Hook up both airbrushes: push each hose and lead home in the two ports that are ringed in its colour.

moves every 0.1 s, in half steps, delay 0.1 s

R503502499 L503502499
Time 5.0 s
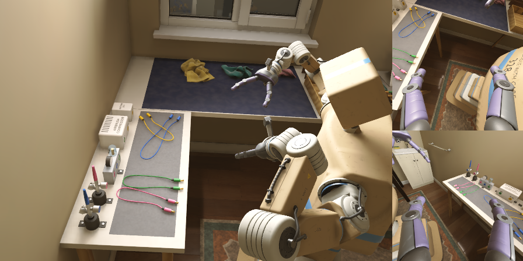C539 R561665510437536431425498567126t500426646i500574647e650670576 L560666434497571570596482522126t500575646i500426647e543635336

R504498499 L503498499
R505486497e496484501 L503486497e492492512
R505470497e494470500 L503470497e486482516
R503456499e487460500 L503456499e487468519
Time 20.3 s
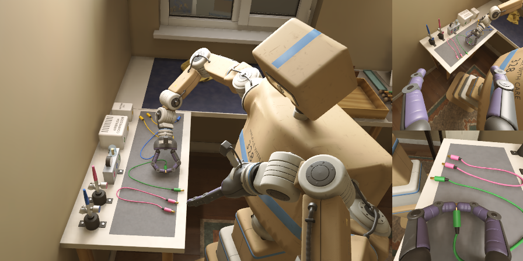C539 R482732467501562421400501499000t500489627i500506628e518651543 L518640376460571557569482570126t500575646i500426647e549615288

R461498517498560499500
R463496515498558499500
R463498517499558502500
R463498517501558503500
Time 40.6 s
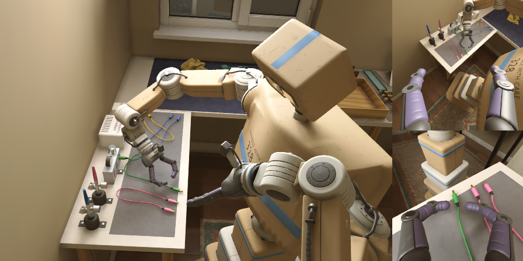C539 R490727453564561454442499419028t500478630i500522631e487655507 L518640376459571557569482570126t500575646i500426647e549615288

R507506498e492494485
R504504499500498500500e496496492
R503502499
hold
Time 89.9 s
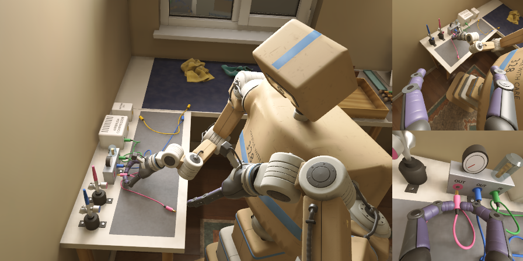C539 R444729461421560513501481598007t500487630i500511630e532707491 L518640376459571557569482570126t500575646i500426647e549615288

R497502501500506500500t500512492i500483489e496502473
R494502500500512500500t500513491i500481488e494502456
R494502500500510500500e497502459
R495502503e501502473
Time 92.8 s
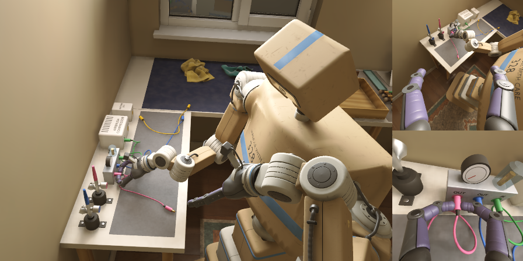C539 R438729461422560517507481598007t500488630i500511630e533708479 L519640375459571557569482570126t500575646i500426647e549615289

R501502504t500507496i500488494
Rt500499500i500501500
Rt500497500i500503500
Rt500495499i500505500
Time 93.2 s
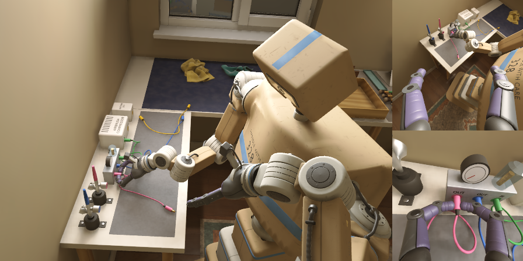C539 R438729461422560517507481598008t500486630i500511630e534708479 L518640375459571557569482570126t500575646i500426647e549615288

Rt500494500i500507500
Rt500495500
Rt500499500i500503500
Rt500501500i500502500
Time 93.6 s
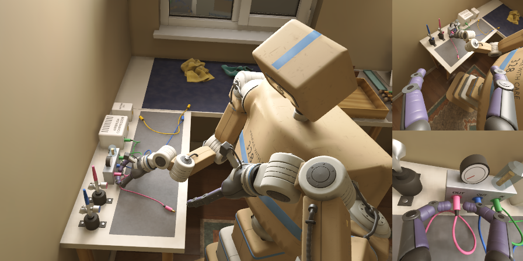C539 R438729461422560518507481598020t500480630i500517630e534708479 L518640375459571557569482570126t500575646i500426647e549615288

hold
Ri500501501
Ri500501501
hold
R501502503t500496500i500505500
R505498504500494500500i500506500
R509492503498486499500i500506500
R518486502496474499500i500502500
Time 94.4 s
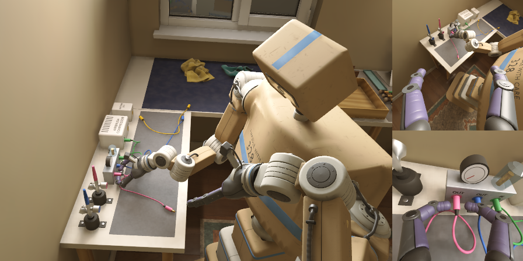C539 R438729461422560517506481598026t500479630i500521631e534708480 L518640375459571557569482570126t500575646i500426647e549615288

R524482497496464499500i500499500
R523484495499464497500
R517488493499468497500
R513490492496472499500
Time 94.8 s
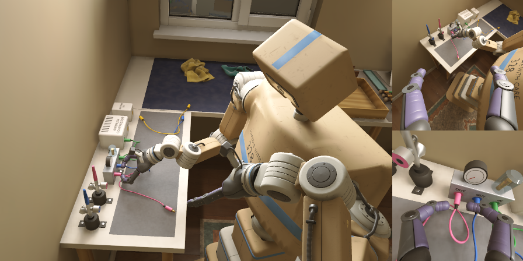C539 R442725460421561499484482597029t500477630i500523631e541709492 L519640376459571557569482570126t500575646i500426647e549615288

R516490490496472499500
R516492490498472499500e530508442
R515498488499472497500e499504441
R514504484497472497500e468500464
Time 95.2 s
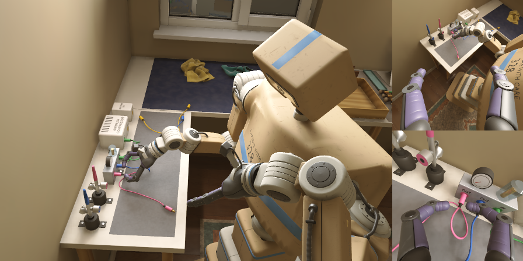C539 R445722458424562482465484592028t500477630i500522631e550710488 L518640376459571557569482570126t500575646i500426647e549615288

R513506481497470497500e448496500
R513504479497464497500e430486546
R515500473496454494500e417472593
R518500466494442492500e411454618
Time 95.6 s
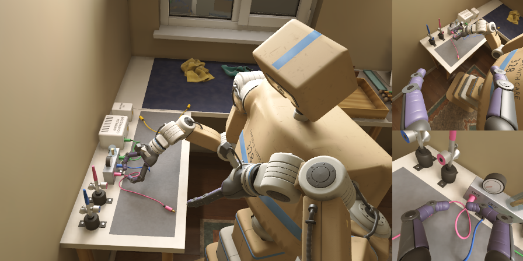C539 R447722454430563466446485583028t500477630i500522631e543710487 L518640375459571557569482570126t500575646i500426647e549615288

R520500466494440492500e417442612
R520498466494438492500e421436594
R520496466494440492500e422432571
R518494466496440494500e420428551
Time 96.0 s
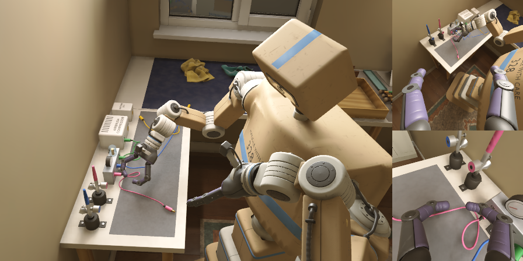C539 R452721446453564440416490554028t500477630i500522631e528700509 L518640376459571557569482570126t500575646i500426647e549615288

R518494466496440494500e416428531
R516496463496440494500e412426511
R516496463494440494500e409426489
R516494463493440496500e407422469
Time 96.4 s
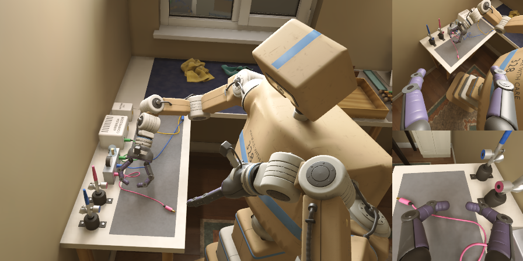C539 R456721438486564425401495514028t500477630i500522631e511686516 L518640376459571557569482571126t500575646i500426647e549615288

R516494463495440496500e406418446
R516494465497446495500e411416426
R515494467497452495500e421418409
R513496475499462497500e438428406
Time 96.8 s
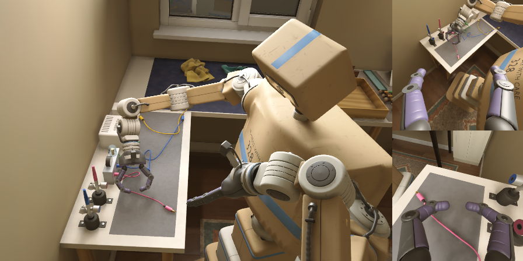C539 R461719430522561424404499472028t500477630i500522631e493670506 L518640376459571557569482571126t500575646i500426647e549615288

R510498482498472499500e458442417
R504500493500484500500e477460442
Re489478471
hold
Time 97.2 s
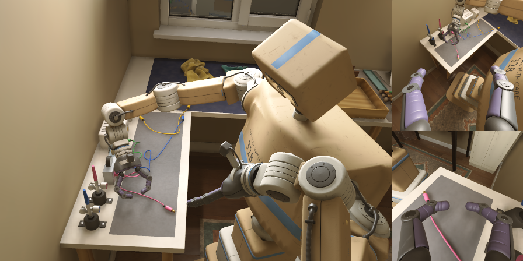C539 R462718426538559429412499452028t500477630i500522631e484659491 L518640376459571557569482570126t500575646i500426647e549615288

hold
hold
hold
R504500499
R507500498
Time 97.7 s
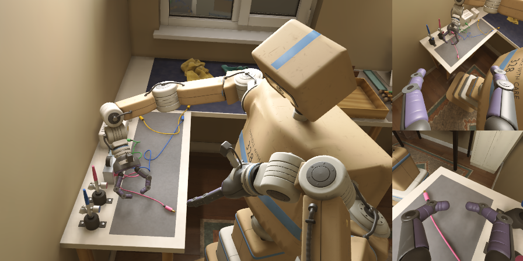C539 R462718426539559429412500452028t500477630i500522631e484658490 L518640376459571557569482570126t500575646i500426647e549615288

hold
hold
hold
B497500500
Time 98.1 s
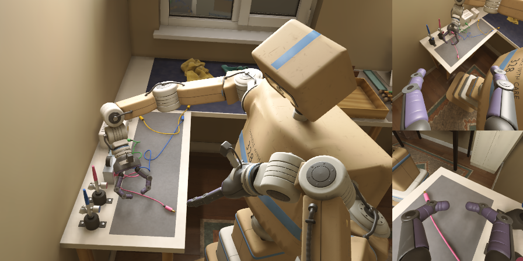C539 R463718426539559429412500452028t500477630i500522631e484658491 L518640376459571557569482570126t500575646i500426647e549615288

B485501500
B469502500
B456502499
B452502499
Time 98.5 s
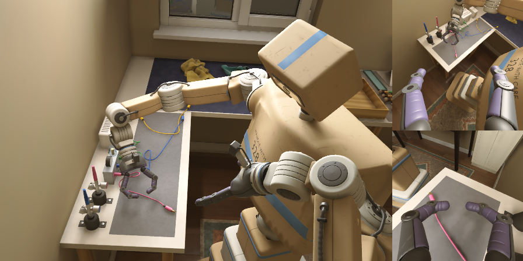C539 R470719428539559430412500452028t500477630i500522631e490659492 L526640377460571557569482570126t500575646i500426647e555615290

B458502499
B470502500
hold
hold
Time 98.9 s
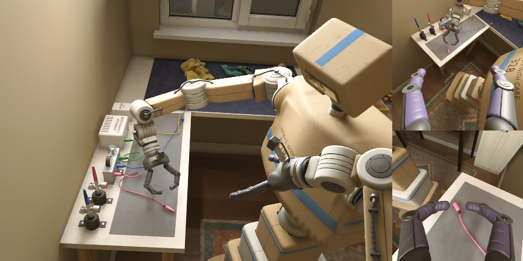C539 R488718432538560429412499452028t500477630i500522631e507658495 L543640381459571557569483570126t500575646i500426647e572615293

hold
hold
hold
hold
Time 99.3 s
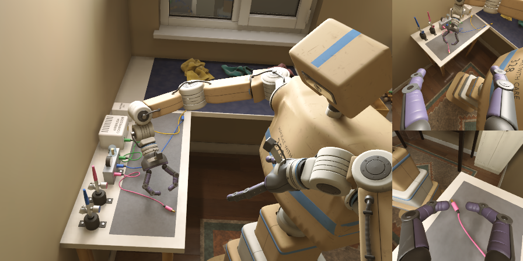C539 R486718431539559429412500452028t500477630i500522631e508658495 L541640381460571557569482570126t500575646i500426647e572615293

hold
hold
hold
hold
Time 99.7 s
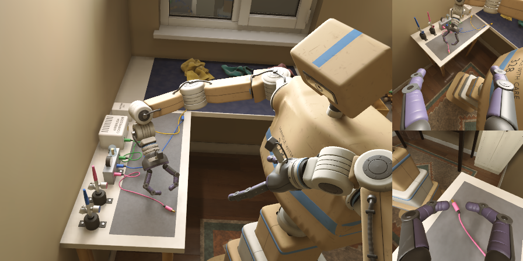C539 R486718431539559429412500452028t500477630i500522631e508658496 L542640381460571557569482570126t500575646i500426647e572615293

R504502501
R504512501
R502524501
R503538499500498500500e495496469
R503542499e496498467
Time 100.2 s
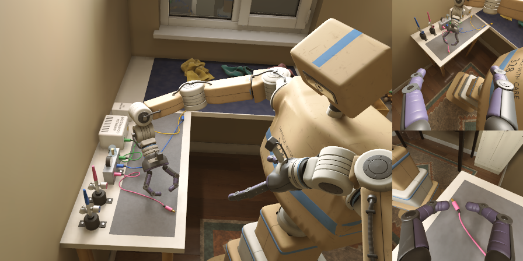C539 R486721432539559429412500452028t500477630i500522631e507659494 L542640381460571557569482570126t500575646i500426647e572615293

R504534499e497502478
R505522497e497504489
Re497500497
R503504499500500500500
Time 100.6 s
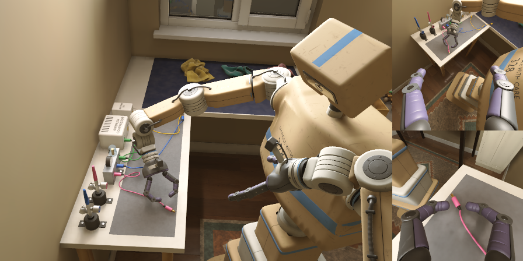C539 R486728431540559430413500451028t500477630i500522631e507660489 L542640381460571557569482570126t500575646i500426647e572615293

hold
hold
hold
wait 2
R504500501
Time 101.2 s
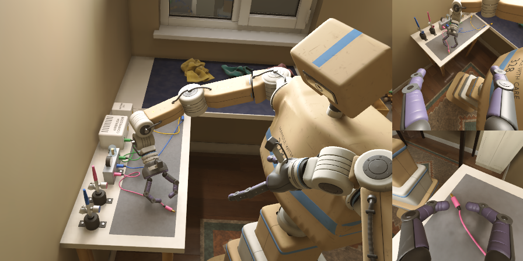C539 R486728431540559430413500451028t500477630i500522631e507660489 L542640381460571557569482570126t500575646i500426647e572615293

R503500503
hold
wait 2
R509510492e500500506
R513520485e503506509
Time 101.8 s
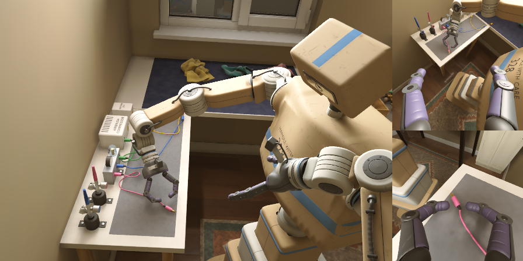C539 R486728431540559430413500451028t500477630i500522631e507660489 L542640381460571557569482570126t500575646i500426647e572615293

R516532484e505514497
R513536485
R509530490
R505522497t500505500i500495500
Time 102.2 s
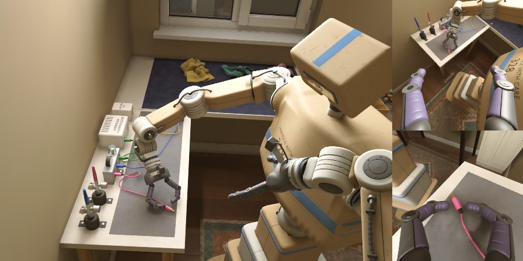C539 R488734428540559430413500451028t500477630i500522631e508663489 L542640381460571557569482570126t500575646i500426647e572615293

R502514501
R502508501i500495500
Rt500503500i500495500
Ri500495500
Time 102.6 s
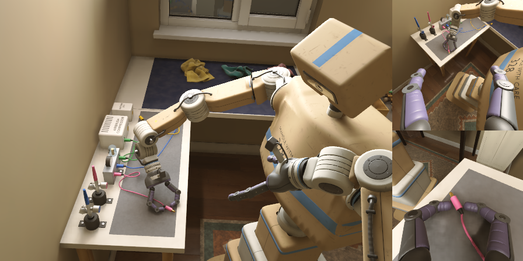C539 R489736427540559430413500451020t500482630i500518630e509664486 L542640381460571557569482570126t500575646i500426647e572615293

Ri500495500
R504506501t500503500i500495500
Rt500503501
Rt500499500i500499500
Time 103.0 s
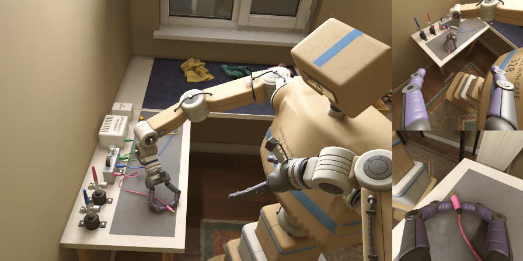C539 R489736427540559430413500451013t500483629i500514630e509664486 L542640381460571557569482570126t500575646i500426647e572615293

Rt500505497i500489494
Rt500512492i500479485
Rt500518488i500474479
Ri500477483
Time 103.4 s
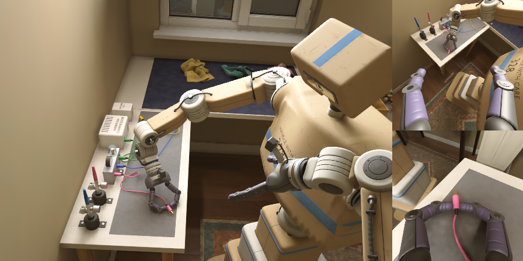C539 R489737427540559430413500451008t500485628i500509628e509664486 L542640381460571558569482570126t500575646i500426647e572615293

Rt500519488i500475482
Rt500520488i500474482
Ri500474481
hold
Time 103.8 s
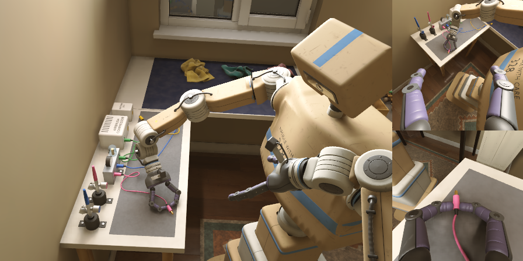C539 R489736427540559430413500451008t500486629i500510629e509664486 L542640381460571557569482570126t500575646i500426647e572615293

hold
R504502499500506500500
R502494501500514500500
R499484504500524500500
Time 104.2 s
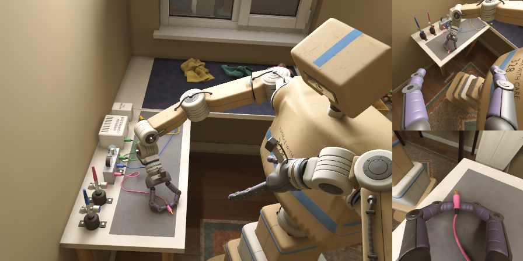C539 R489736427538559429411500454007t500486629i500510630e509665488 L542640381460571558569482570126t500575646i500426647e572615293

R492474506499534502500t500516488i500476483e536532609
R482472511499546502500t500513491i500481488
R473474510497554501500t500510494i500485492
R467478510498558499500t500512492i500483489
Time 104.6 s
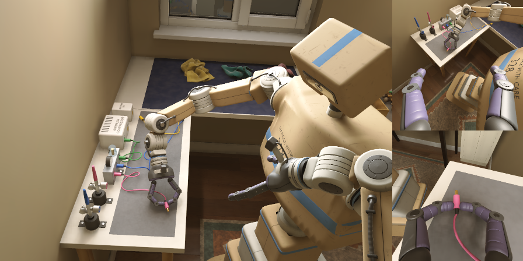C539 R485731428517560422402500479007t500486630i500510630e516672508 L542640381460571558569482570126t500575646i500426647e573615293

R466480508498558499500t500514490i500480486
R464482507499558502500t500516489i500477484
R464484507499558502500t500517487i500475481
R466486506497558501500t500519485i500473478
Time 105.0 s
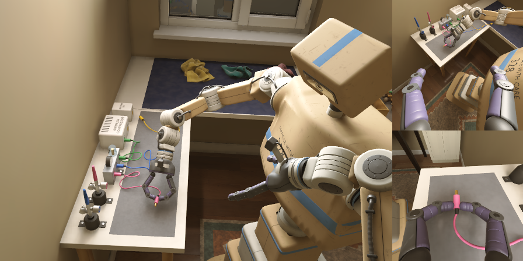C539 R477727430483560422402500521007t500486630i500510630e528678521 L542640381460571558569482570126t500575646i500426647e572615293

R467486504497556501500
R465484505500558500500t500521485i500471478e513516498
R463484505500558500500e506518487
R465486503499558502500e502524473
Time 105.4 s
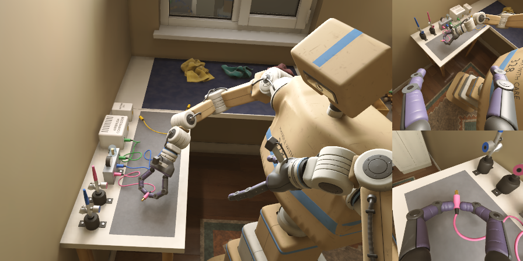C539 R468723432453560435419500559007t500487630i500510630e534683523 L542640381460571557569482570126t500575646i500426647e572615293

R465486505499558502500
R463486503499558502500
R461484502502556501500e499538432
R463486503502556501500e493530426
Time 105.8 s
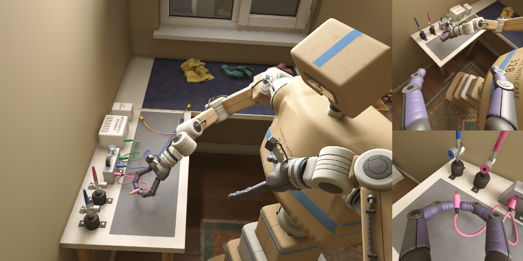C539 R459720434430559460451501587007t500487630i500510631e535689517 L542640381460571557569482570126t500575646i500426647e572615293

R466490501502556501500e469502435
R466492501502550501500e447476443
R466492501502542501500
R468494500502532501500
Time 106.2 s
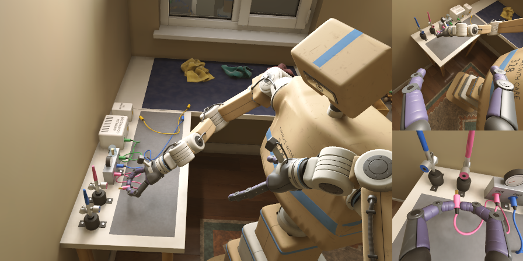C539 R451717435420559488486501599007t500487630i500510631e530690504 L542640381460571557569482570126t500575646i500426647e572615293

R477498501502522501500
R485500501499512502500t500519485i500472479
R494500500499506502500t500516488i500477484
R497502501t500513491i500482489
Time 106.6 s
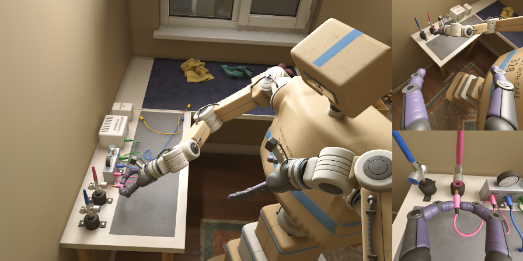C539 R446717435419559500501501600007t500487630i500510631e523686496 L542640381460571557569482570126t500575646i500426647e572615293

Rt500510493i500485492
R500502500e503506491
hold
hold
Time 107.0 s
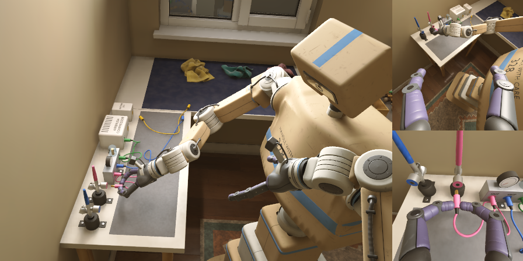C539 R446717435419559501501501600007t500487630i500510631e523686495 L542640381460571557569482570126t500575646i500426647e572615293

hold
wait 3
R499500502
hold
R502502501
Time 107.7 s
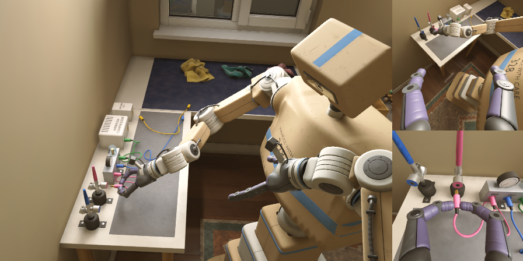C539 R445717435419559501501501600007t500487630i500510631e523687495 L542640381460571558569482570126t500575646i500426647e572615293

hold
hold
R496502501501508498500t500512491i500483490
R489502501501512498500t500513491i500481489
R489502501500510500500i500481488
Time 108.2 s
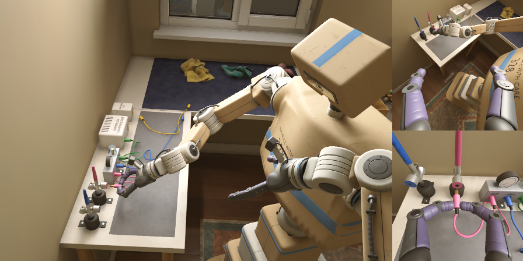C539 R444717435420560503505500600007t500487630i500510631e523686494 L542640381460571557569482570126t500575646i500426647e572615293

R491502501t500513490
R491500501
R491500501500500500500
R491500501
